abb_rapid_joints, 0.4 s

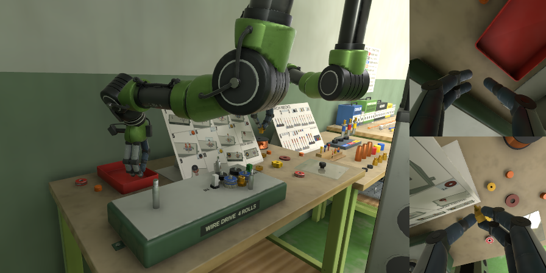R joints 37 -5 108 41 -107 90, 389 -364 159, 0 0 -100, -43 -90 0, 3, tips 0 -10 145, 12 14 147, -12 7 146. L joints 3 3 87 38 -76 108, 509 173 85, -1 -1 -100, 42 -91 0, 18, tips 0 18 145, 12 -17 147, -12 -17 146. Torso joints 828. Base. Camera -65 609 360, 59 -77 -24, -79 -62 3
T_ROB_R: MoveAbsJ [36.5,-5.3,108.3,41.0,-106.8,90.1], vmax, fine, tool0;
T_ROB_R: g_MoveTo 3.0;
T_ROB_R: Set_thumb [0.0,-9.9,144.8];
T_ROB_R: Set_index [11.5,13.9,146.6];
T_ROB_R: Set_middle [-11.5,6.6,146.0];
T_ROB_L: MoveAbsJ [2.7,3.1,86.7,38.2,-76.1,107.6], vmax, fine, tool0;
T_ROB_L: g_MoveTo 18.4;
T_ROB_L: Set_thumb [0.0,18.3,145.1];
T_ROB_L: Set_index [11.5,-17.2,146.7];
T_ROB_L: Set_middle [-11.5,-17.2,146.3];
Set_torso [828.0];
Set_base [0.0,0.0,0.0];

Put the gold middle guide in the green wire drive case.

T_ROB_R: MoveAbsJ [23.1,-12.9,115.4,41.0,-110.6,84.8], vmax, fine, tool0;
T_ROB_R: g_MoveTo 0.0;
T_ROB_R: Set_thumb [0.0,-3.3,142.5];
T_ROB_R: Set_index [11.5,4.7,143.5];
T_ROB_R: Set_middle [-11.5,4.0,145.0];
T_ROB_L: MoveAbsJ [4.2,10.0,76.3,33.6,-62.1,120.7], vmax, fine, tool0;
T_ROB_L: Set_thumb [0.0,18.4,145.1];
T_ROB_L: Set_index [11.5,-17.5,146.8];
T_ROB_L: Set_middle [-11.5,-17.1,145.8];
